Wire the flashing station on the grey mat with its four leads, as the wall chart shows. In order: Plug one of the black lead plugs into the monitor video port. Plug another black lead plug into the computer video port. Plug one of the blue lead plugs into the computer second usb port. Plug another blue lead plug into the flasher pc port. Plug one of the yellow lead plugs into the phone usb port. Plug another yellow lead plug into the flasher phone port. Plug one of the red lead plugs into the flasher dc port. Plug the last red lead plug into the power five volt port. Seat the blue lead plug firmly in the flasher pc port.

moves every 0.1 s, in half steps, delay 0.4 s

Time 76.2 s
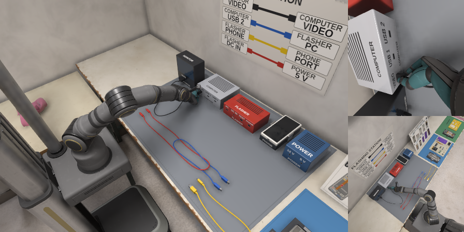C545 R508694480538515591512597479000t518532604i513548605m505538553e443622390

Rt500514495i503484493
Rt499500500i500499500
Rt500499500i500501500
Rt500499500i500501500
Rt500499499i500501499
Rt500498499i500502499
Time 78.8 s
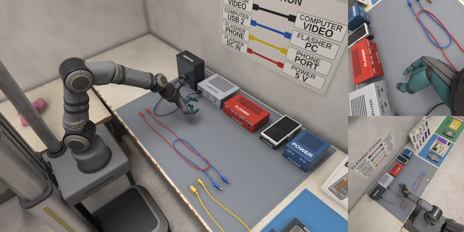C545 R505680438576546547499573431015t513520604i513559605m505536563e413600399

R540518333432568522500
R542528343434570528500
R541538360435570532500
R541548377437570537500
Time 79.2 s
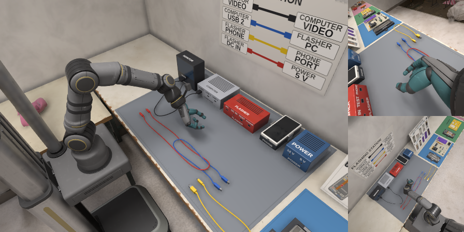C545 R509679409582557503471545415015t513520604i513559605m505536563e416601400

R535554402444560535500
R528558429457546528500
R515550454473530518500
R508534476
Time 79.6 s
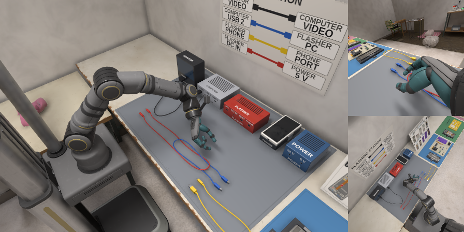C545 R514682387569562461442515420015t513520604i513559605m505536563e434612401

hold
hold
hold
hold
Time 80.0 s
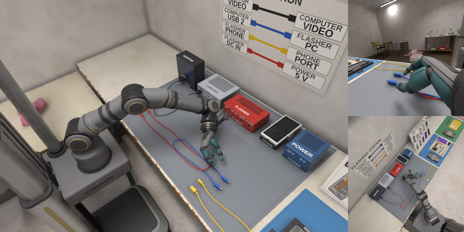C545 R518691373542557430422484440015t513520604i513559605m505536563e450632404

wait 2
R504500488i500499500
R508502476500498500500t500508499i500493499m500500499
R513508459500496500500t499502500i499499500m499500500
R516516450500492500500t500505499i500496499m500500499
R514528450500490500500t501514496i502487496m500500498
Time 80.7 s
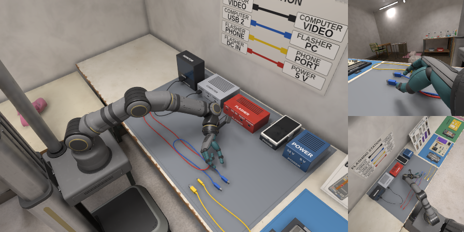C545 R518692372541556428421482441015t513520604i513559605m505536563e451636405

R514540457500490500500t500501500i500499500m501500500
R509542471500492500500t501507499i501494499m500500499
R505538483t499492502i499508502m500500501
R502524493i499506502
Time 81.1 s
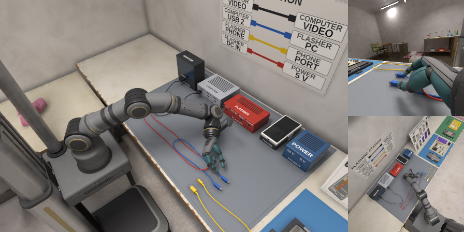C545 R519693368541556428421482441009t513524604i513556605m505536562e452637403

R501514497500498500500t499492502i499507502
Ri499502501m500500501
Rt499496501
hold
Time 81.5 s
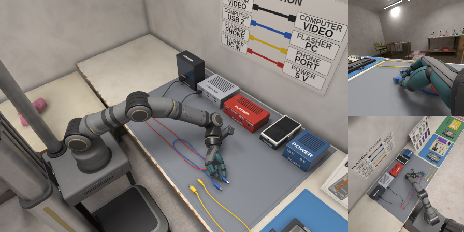C545 R521698362544556430424482437000t514530603i514549603m506536561e453639401

Rt498495501
Rt498500501i500496500
Rt499503501i501493500
Rt499504500
Rt499505500i501493500
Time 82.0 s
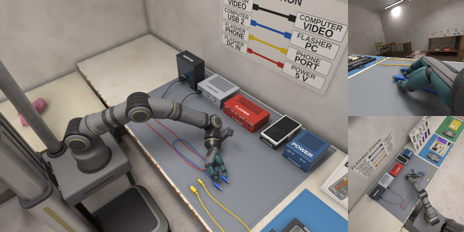C545 R521700362545556431425482436007t514526604i512556606m505536562e453639401

Rt498505500i500493500
Ri500495500
R499502498t498505498i501494498
Rt499509496i502491496m500500498
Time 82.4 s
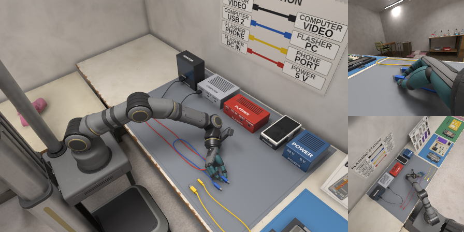C545 R521700362546556431425482436003t514528605i513550606m505536562e453639401

Rt499512495i502488495m500500497
Ri501491495
Ri501492496m500500497
Rm500500497
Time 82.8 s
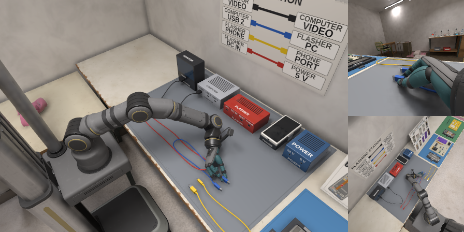C545 R521700362546556431425482436000t515529605i513546606m505536562e453639401

hold
Ri502490496m500500497
hold
R498496501t499514495i502488495m500500497
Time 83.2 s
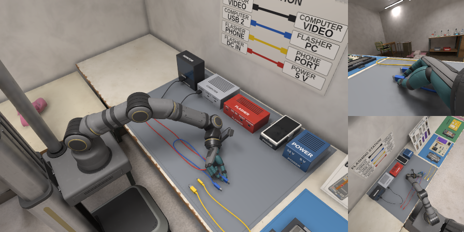C545 R522700362546556431425482436000t515529605i514546606m505537559e453639401

R496472508504496499500t500519493i503483493
R492446518508490493500t500520492i503483492m500501498
R486426537524474483500t500514495i502488495
R478424557537458472500t501515495i503485494m500501499
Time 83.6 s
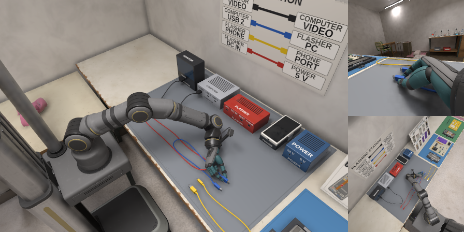C545 R522700362546556431425482436000t515530605i514546605m506537555e453639401

R471432578550446467500t502516494i503483493
R465442599556438465500t502518492i503481491
R463454615561436470500
R461466629565436473500
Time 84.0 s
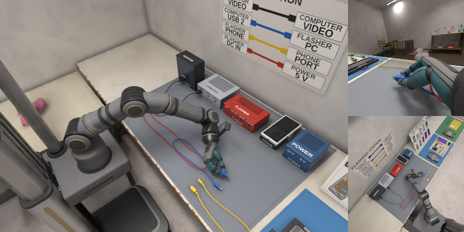C545 R521694365553558438429489430000t514531604i514547606m506538553e450632400

R461478641567436478500
R462488649568436482500
R466496654567436487500
R469504656569436490500
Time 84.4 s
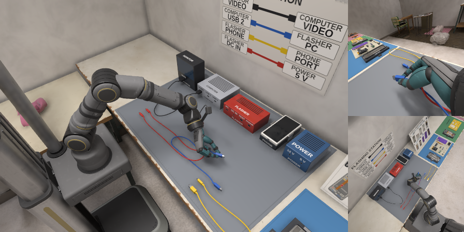C545 R517685380577559475455523414000t514531604i514546605m506538553e433611398

R472514654570436494500
R479522650570436498500
R486526633565440502500
R494528615559446504500
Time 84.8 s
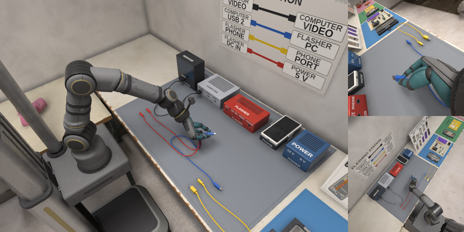C545 R513683401584552515483552416000t514531604i514546605m506538553e416601397

R501528597554450508500
R509526586555450510500
R517520577557450511500
R525514565552456509500e600668318
